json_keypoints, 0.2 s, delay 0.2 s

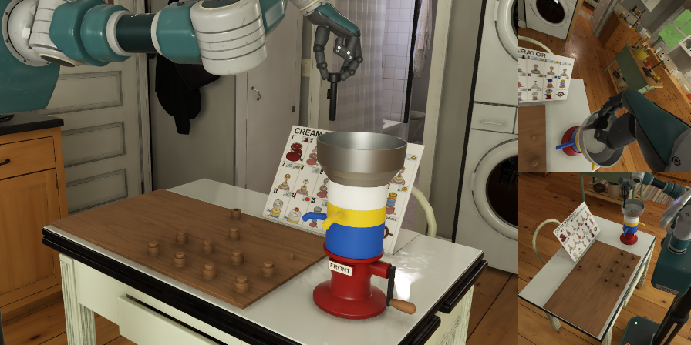R 454 -496 1241, 0 1 -100, 71 -71 -1, 21, tips 15 27 124, 24 63 125, 7 63 125, -10 43 56, -22 41 51. Camera -517 -962 1329, 80 53 -27, 56 -83 2
{"arm": {"points": [454.6, -497.4, 1361.0, 439.8, -481.9, 1241.2, 468.4, -510.6, 1240.8], "thumb": [14.7, 27.5, 124.2], "index": [23.8, 63.3, 125.4], "middle": [6.6, 62.9, 125.2], "ring": [-10.1, 42.9, 55.8], "little": [-21.8, 41.4, 50.7]}}

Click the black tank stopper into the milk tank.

{"arm": {"points": [419.6, -568.1, 1324.4, 410.7, -557.8, 1204.5, 427.9, -577.4, 1204.4], "thumb": [15.3, 38.5, 121.4], "index": [22.7, 56.9, 123.5], "middle": [6.3, 58.7, 123.8], "ring": [-10.2, 43.2, 55.6], "little": [-21.5, 41.4, 50.6]}}
